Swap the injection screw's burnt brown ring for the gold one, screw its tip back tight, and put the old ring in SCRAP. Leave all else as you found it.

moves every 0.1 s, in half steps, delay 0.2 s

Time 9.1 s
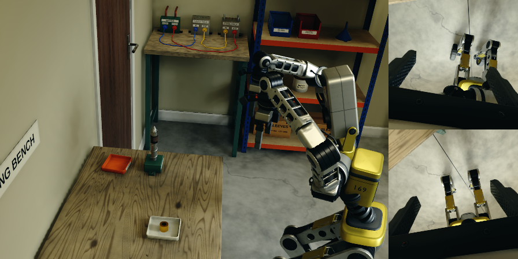C529 R570712667500600500541500591110e635680689 L567704594500600500541500591110e605684542

hold
R500498500 L500498500
R500490500e500490500 L500490500e500490500
R500482500e500480500 L500482500e500480500
R500472500e500470500 L500472500e501472498
R500464500e500464500 L500464500e500464500
R500456500e498460499 L500456500e499458502
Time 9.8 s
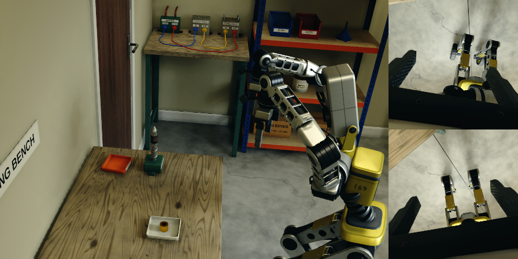C529 R570710667500600500541500591110e635678689 L567703594500600500541500591110e605682542

R500450500e497460497 L500450500e500456504
R500452500e497460497 L500452500e501456503
R500456500e498460499 L500456500e499458502
R500458500e500460500 L500458500e500458500
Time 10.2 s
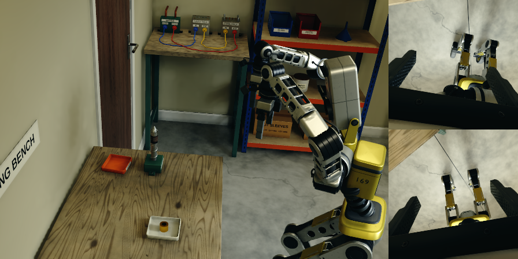C529 R570700667500600500541500591110e635670689 L567693594500600500541500591110e605673543

R500458500e500460500 L500458500e500458500
R500460500e500458500 L500460500e501460498
R500460500e500458500 L500460500e500460500
R500462500e500458500 L500462500e501460498
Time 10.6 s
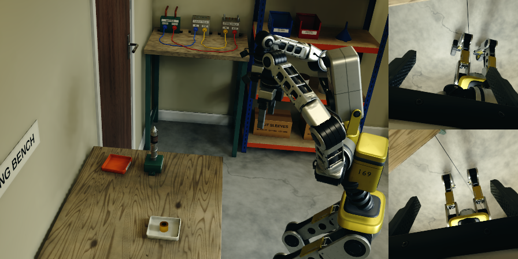C529 R570690667500600500541500591110e634661689 L567683594500600500541500591110e605664543

R500458500e500458500 L500458500e500458500
R500460500e500458500 L500460500e500458500
R500458500e500460500 L500458500e500458500
R500460500e500460500 L500460500e500460500
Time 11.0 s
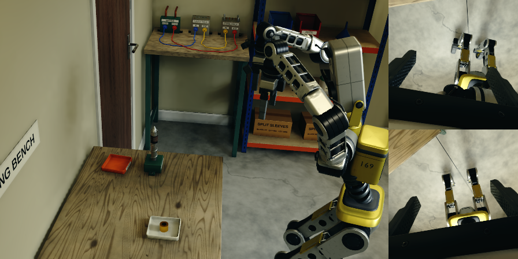C529 R570682667500600500541500591110e634652689 L567674594500600500541500591110e605655543

R500462500e500460500 L500462500e498460499
R500460500e500460500 L500460500e500460500
R500460500e500460500 L500460500e500460500
R500460500e500460500 L500460500e500460500
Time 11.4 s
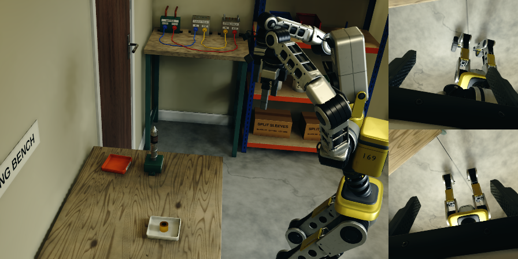C529 R570673667500600500541500591110e634643689 L567666594500600500541500591110e605646543

R500460500e500460500 L500460500e500460500
R500460500e500460500 L500460500e500460500
R500462500e500460500 L500462500e500460500
R500460500e500460500 L500460500e500460500
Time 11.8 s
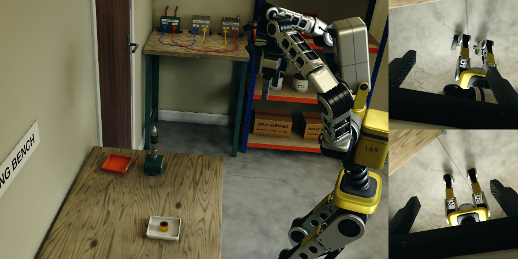C529 R570664667500600500541500591110e634634689 L567657594500600500541500591110e605637543

R500460500e500460500 L500460500e500460500
R500462500e500460500 L500462500e500460500
R500462500e500460500 L500462500e498460499
R500462500e501458503 L500464500e499462497
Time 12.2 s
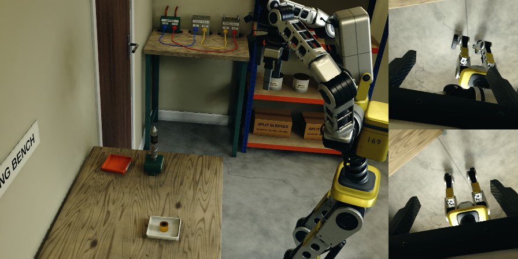C529 R570655667500600500541500591110e634626689 L567648594500600500541500591110e605629543

R500468500e502458505 L500470500e498462495
R500478500e503466503 L500478500e500470494
R500488500e502482501 L500488500e501484498
Re500496500
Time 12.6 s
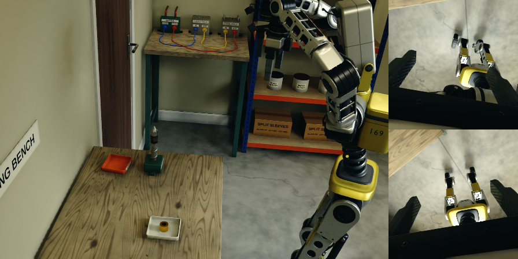C529 R570648667500600500541500591110e635617689 L567640594500600500541500591110e605620543

L500498500
hold
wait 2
R492514499500508500500 L497520492499496502497
R483532500500516500493e486510514 L493544484501492503491
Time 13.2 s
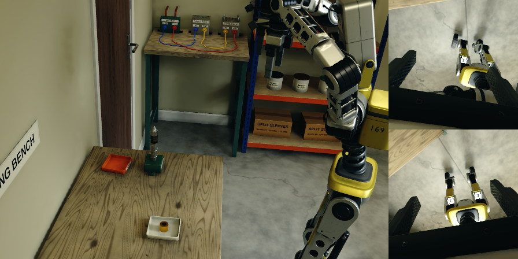C529 R570646667500600500541500591110e635614689 L567639594500600500541500591110e605618542

R477550499500526500500 L488568476501488503500
R470558501500532500496 L485582473500486504494
R467564502500534500500e475520509 L486590469502484507500
R468568500500534500495e472522511 L485594466502484507493
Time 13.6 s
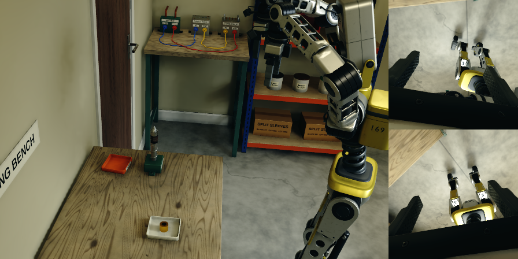C529 R567652667500600500551500586103e633616691 L566648591499600500536500593101e604622537

R468568500500536500500e473524509 L485596468500484506500
R468568500500536500496e470528510 L485594468500482506494
R465566501499534502500 L485594468502482505500
R465566501499534502495e470530505 L485594468502484505494
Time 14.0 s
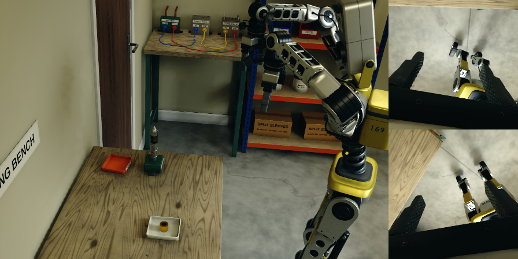C529 R560667667500600500572500570094e627621693 L563668584494600500525501597088e603635525

R468564500500534500500e467536508 L487590467500484506500
R470562499500532500496e467536507 L486586469500484506494e492592471
R474554501500530500500e473534504 L489576474500486504500e504568478
R476546501500526500500e474532505 L491566479500490504500e527520485
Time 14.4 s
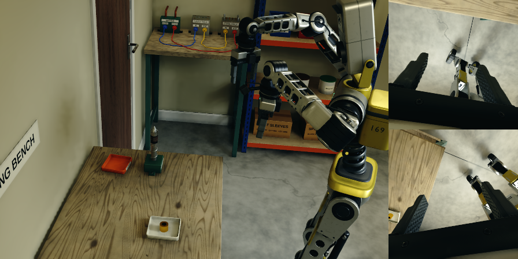C529 R553681667500600500587500549085e620628694 L560689577489599500512501599076e600654516

R478544502500522500495e478530502 L492562477499490504493e541480488
R476550501502526501500e477534499 L491572473499486504500e546466492
R470560499502532501495e473546498 L488586470500484504495
R466566499499534502500e470552499 L486588469502484505500
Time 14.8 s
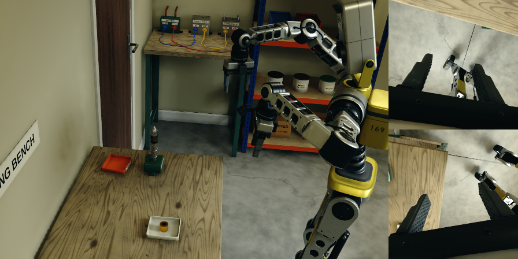C529 R548692667501600500595500530076e614635695 L557704572486599499503501600063e605660513

R467568502499534502497e469554496 L488584470500486504500
R470564501500534500500e473556492 L492566476500488504500
R472558500500532500500e475554488 L493546484500492504500
R477546499500524500500 L495524491499496502500
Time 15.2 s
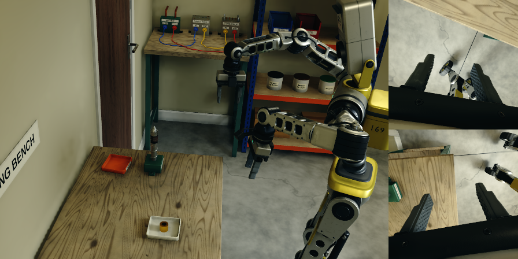C529 R541706667500600500600500506068e608646694 L555722565482598498492500600058e610656512

R483534500500516500500 L499508497500498500497
R491518501499510502500 L501500498500500500497
R497506501499504502497 L502498501500500500497
R499500502500500500497
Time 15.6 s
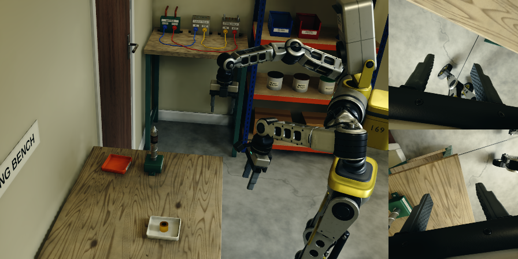C529 R536717667501600500599499487068e603656691 L554729563481598497487500599058e610655512

L500500500
hold
hold
hold
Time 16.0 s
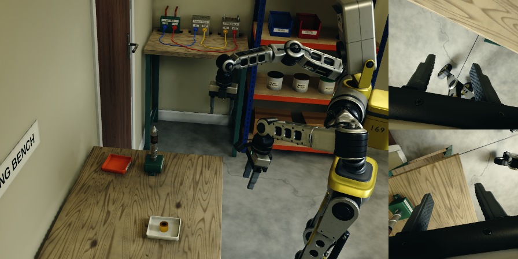C529 R535718667500600500599500485065e603656691 L554729563481598497487500599055e610655512

B500500501
B500500508
B500500521
R501498498 L501500498 B500500534
B500500546
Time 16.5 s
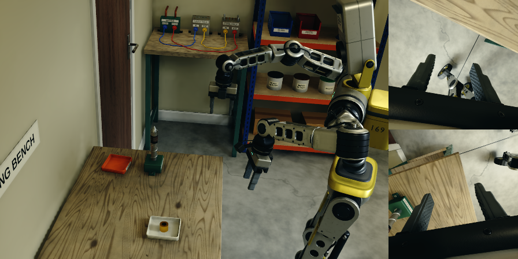C529 R535717665500600500599500487065e603656691 L555729561481598497486500599055e611655512

L501500498 B500500556
R501500498 B500500564
R499500497 B500500570
L501500498 B500500574
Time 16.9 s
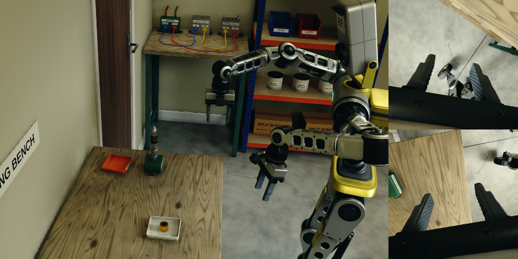C529 R531717646500600500600500501065e595656682 L566729546482598494471500596055e627655506

R501500498 B500500576
B500500575
R500500500 B500500572
B500500567
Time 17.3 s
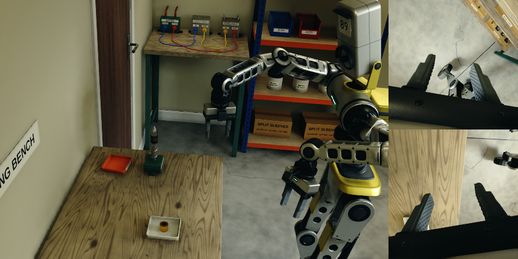C529 R530717616500600500597500524065e584656665 L586729526483598490451500587055e654655501

B500500560
R499500502 B500500551
L499500502 B500500540
B500500528
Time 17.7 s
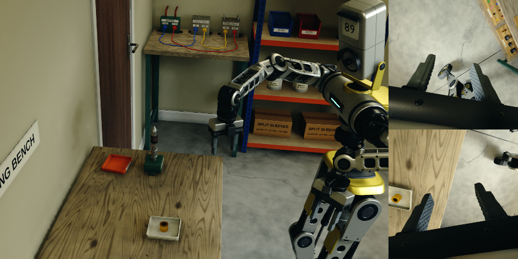C529 R534717590500600500591500542065e578656649 L607729513485598487435500576055e680655502

R499500502 B500500515
R499500504 L497500501 B503500504
B512500500
B524500500
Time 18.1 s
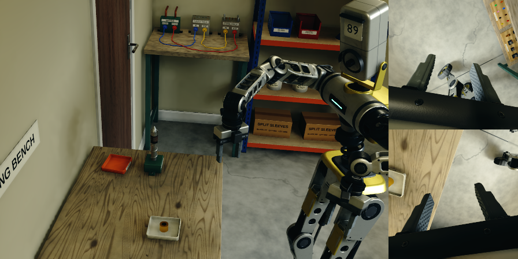C529 R537717581500600500587500549065e576656641 L616729510486598486429500571055e691655504

R496504499500500500500 B536500501
B547500502
B556500502
B561500502
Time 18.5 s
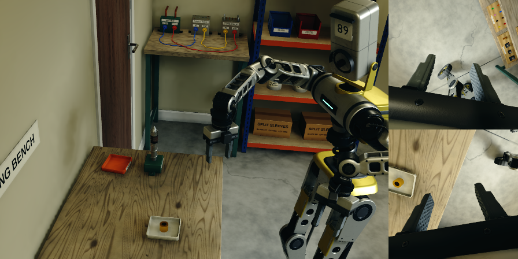C529 R526717579500600500587500549065e567656640 L604729507486598486429500571055e682655502

B563500503
B563500503
B561500502
B556500502
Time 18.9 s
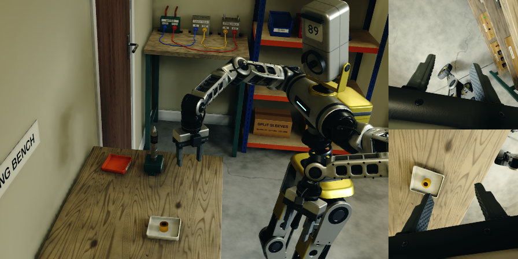C529 R500717571500600500587500549065e542656633 L579729500487598486429500570055e658655496

B548500502
B538500502
B527500501
B514500500
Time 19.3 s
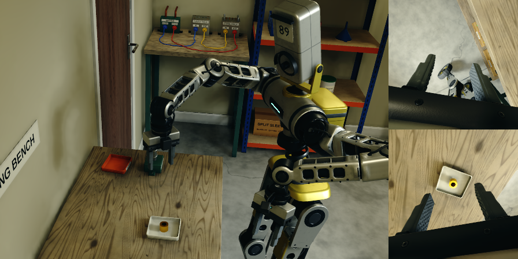C529 R480718566500600500587500550065e518656627 L559729495487598486429500570055e635655491

B504500497
B499500488
B499500475
R497500501 L497500501 B500500462
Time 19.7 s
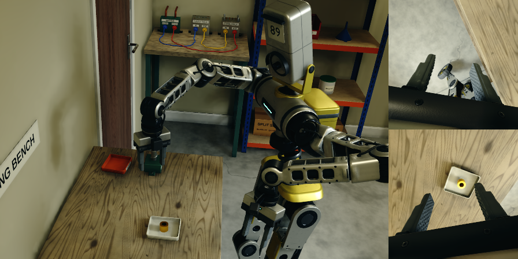C529 R473717564500600500587500549065e511656625 L551729494487598486429500570055e627655489

R497500503 B500500450
L497500501 B500500440
R499500502 B500501433
B501501428
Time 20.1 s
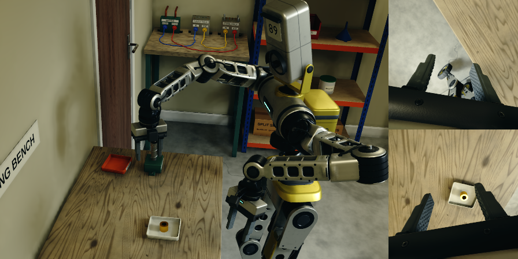C529 R468717581500600500592500538065e513656634 L537729500485598488438500579055e615655486

L499500502 B501500425
B500500425
R501498503 B500500427
B500500432
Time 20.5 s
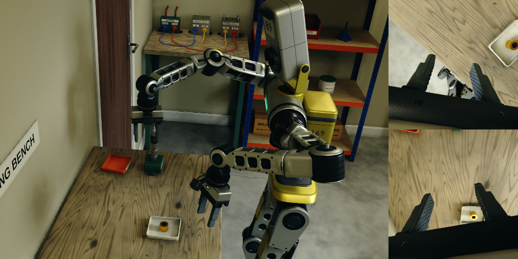C529 R464717610500600500599500517065e520656652 L514729516483598492457500590055e587656485

B500500438
B500500447
R501500498 L501500498 B500500458
B500500471
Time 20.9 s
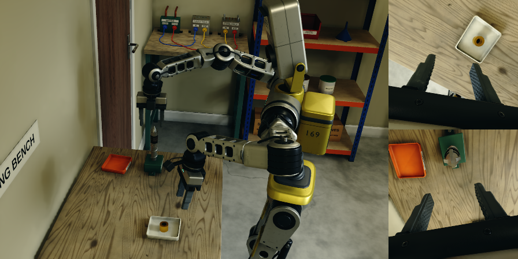C529 R467717637500600500600500497065e530656667 L497729535481598495476500597055e561656490

B500500484
R500500496 L501500496
hold
hold
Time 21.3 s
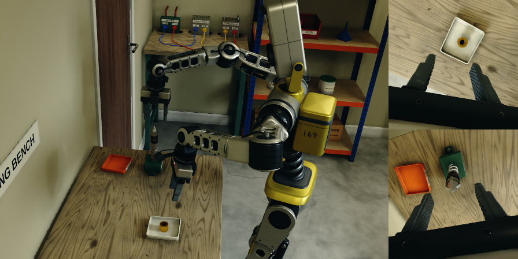C529 R469717646500600500599500489065e536656673 L492729543481598496483500599055e550656494

hold
hold
R500500500500538500485e499506504
R500500500500576500500
R500500500500590500500
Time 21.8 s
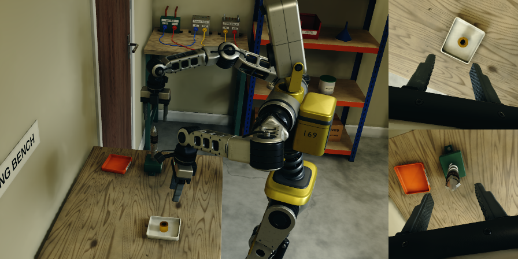C529 R469717646500600500599500490065e536656673 L492729542481598497483500599055e551655494

R500500500500590500500
R500500500500590500500e499504504
R500500500500592500500
R499500502500592500500
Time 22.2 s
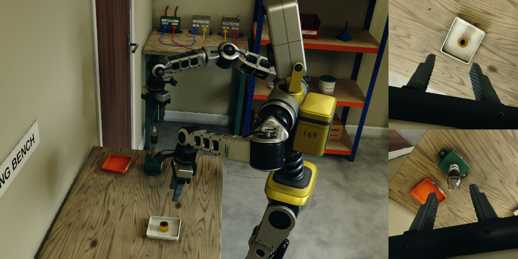C529 R469717646500600500576500435050e536656673 L492729542481598497483500599055e551655494

R500500500500592500500
R501500498500592500500
R500502500500586500500
R498506499500560500500
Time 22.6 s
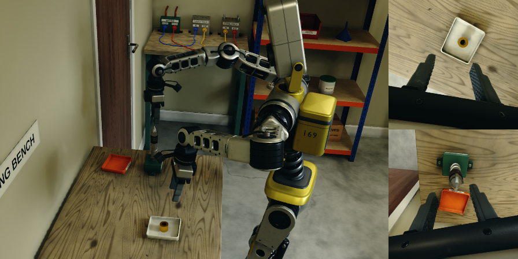C529 R469717646500600500517500401050e536656673 L492729542481598497483500599055e551655494

R498512499500534500497e497512503
R500520496500528500500e494518504
R497526497500532500497e495522502
R497528497500534500500
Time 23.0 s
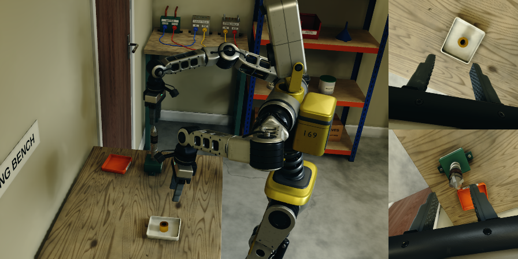C529 R469718645500600500473500404050e535657672 L492729542481598497483500599055e551655494

R497528497500534500500
R499530497500534500500
R499532497500534500495
R501530498500534500500
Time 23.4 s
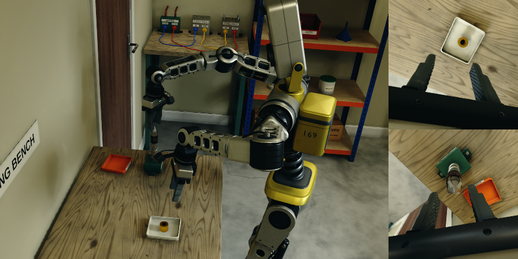C529 R468724645500600500448500414046e534661672 L492729542481598497483500599055e551655494

R501528498500530500500e496520505
R500520500500522500500e497520507
R499514502500516500500e499512504
hold
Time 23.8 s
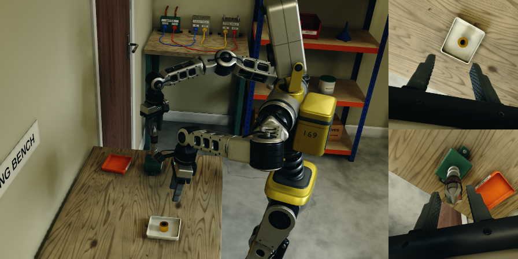C529 R468731644500600500429500430041e534664672 L492729542481598497483500599055e551655494

R500502500
hold
R500500500500500500460
hold
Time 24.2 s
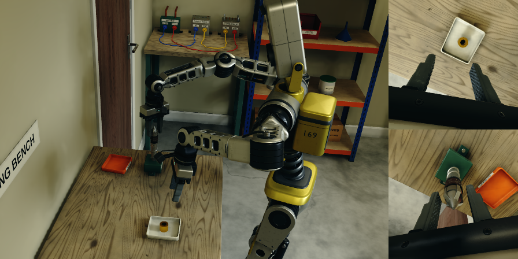C529 R468733644500600500424500435041e533666673 L492729542481598497483500599055e551655494

hold
hold
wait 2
R500500500500482500500
R500500500500462500500
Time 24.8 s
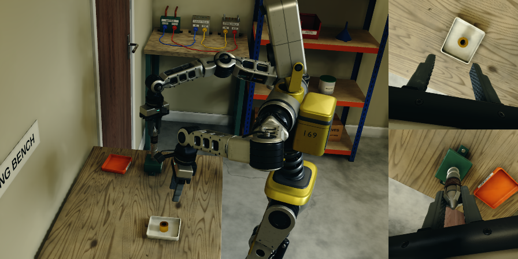C529 R468733644500600500424500435025e533666673 L492729542481598497483500599055e551655494

R500500500500440500500
R500500500500426500500
R500500500500434500500
R500500500500452500500
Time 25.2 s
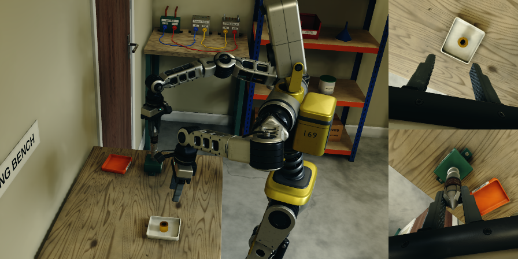C529 R468733644500600500448500414025e533666673 L492729542481598497483500599055e551655494

R500500500500462500500
R500500500500464500500
R500500500500464500500
R500500500500458500500
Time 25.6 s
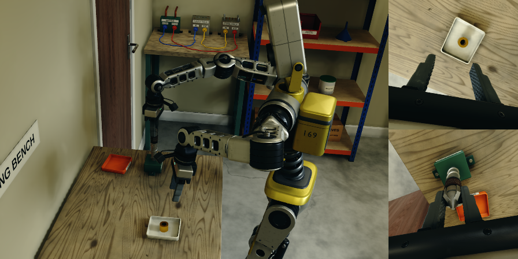C529 R468733644500600500482500402025e533667673 L492729542481598497483500599055e551655494

R500500500500432500500
R500500500500406500500
R502500501500392500500
R502500501500388500500
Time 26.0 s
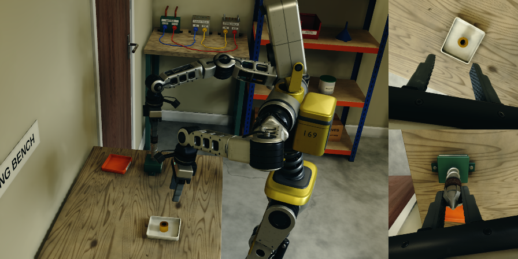C529 R468733644500600500525500403025e533668674 L492729542481598497483500599055e551655494

R502500501500388500500
R500500500500388500500
R499500502500388500500
R499500502500390500500
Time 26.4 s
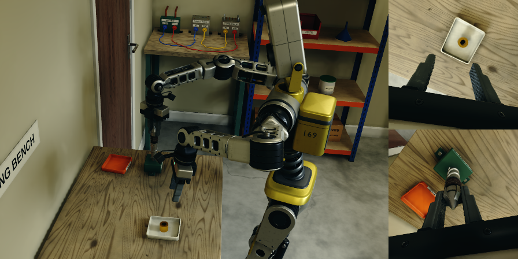C529 R468733644500600500588500453025e533669675 L492729542481598497483500599055e551655494

R499500502500390500500
R499500502500388500500
R499500502500388500500
R499500502500390500500e502498501
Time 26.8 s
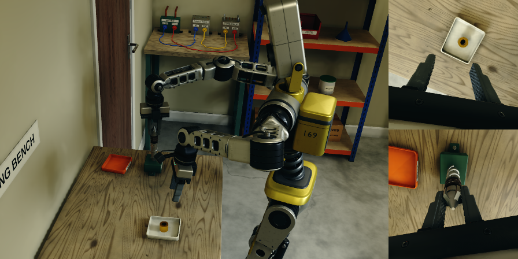C529 R468733644500600500595500533025e533671675 L492729542481598497483500599055e551655494

R499500502500390500500
R499500502500388500500
R499500502500388500500
R499500502500396500500
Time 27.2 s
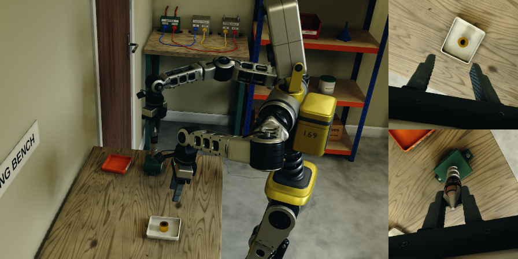C529 R468733644500600500540500592025e533671675 L492729542481598497483500599055e551655494

R499500502500434500500
hold
R500500500500496500500
hold
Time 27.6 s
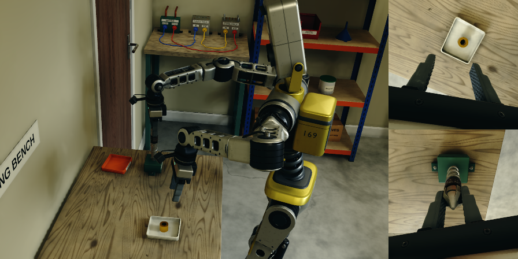C529 R468733644500600500481500598025e533672676 L492729542481598497483500599055e551655494

R500500500500500500512
hold
hold
R500500500
R500500500500508500500
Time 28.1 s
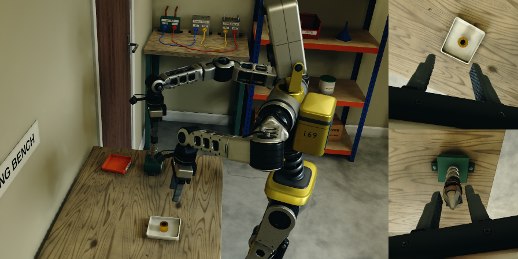C529 R468732644500600500480500598037e533672676 L492729542481598497483500599055e551655494

R500500500500544500500
R500500500500582500500
R501500498500602500500
R501500498500606500500
